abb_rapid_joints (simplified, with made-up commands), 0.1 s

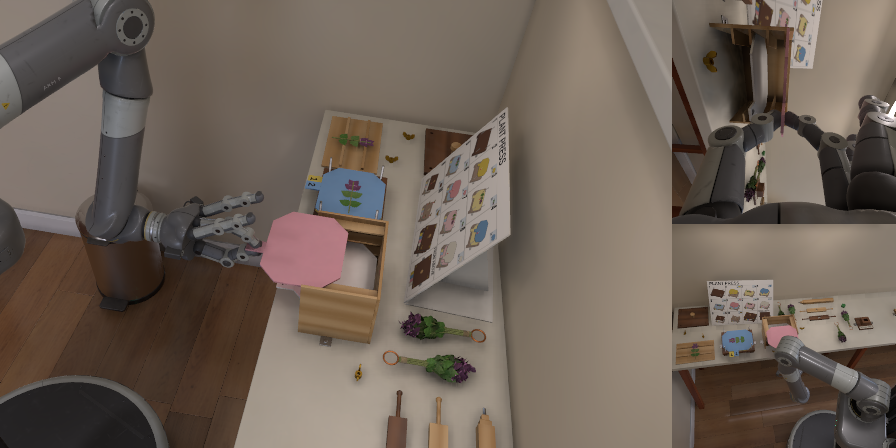R joints 8 70 -3 130 98 -119 58, 447 -310 143, 40 -91 -4, 1 -4 100, 0, tips 0 -13 175, 30 104 172, 0 8 177, -30 107 171. Torso joints 856. Base. Camera -157 -799 1006, 62 32 -71, 53 -85 9
MoveAbsJ [7.8,70.1,-3.0,129.8,97.5,-118.6,58.4], v10, fine, tool0;
g_MoveTo 0.0;
Set_thumb [0.0,-13.1,174.5];
Set_index [30.3,104.2,172.5];
Set_middle [0.0,7.8,176.9];
Set_ring [-30.3,106.6,171.2];
Set_torso [855.8];
Set_base [0.0,0.0,0.0];

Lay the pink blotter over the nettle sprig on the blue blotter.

MoveAbsJ [0.9,71.7,-1.6,132.2,106.8,-120.6,63.7], v300, fine, tool0;
Set_thumb [0.0,6.7,164.4];
Set_index [30.3,103.4,173.1];
Set_middle [0.0,-22.2,158.8];
Set_ring [-30.3,107.6,170.2];
Set_base [0.1,0.0,0.0];
